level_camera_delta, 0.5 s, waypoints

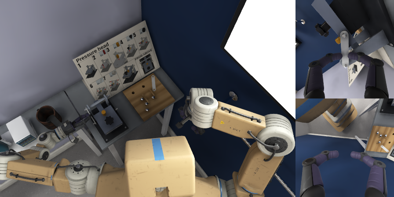R 166 948 313, -1 100 -4, -62 3 78, 27, tips 0 -22 130, 0 22 131. L -285 1148 429, 82 2 57, -36 79 50, 12, tips 0 15 130, 0 -13 131. Base. Camera 2080, 0 91 41, 100 0 0

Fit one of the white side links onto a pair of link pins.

R500500500500500500499t500501500i500500500 L495500496500500500514t500506500i500492500
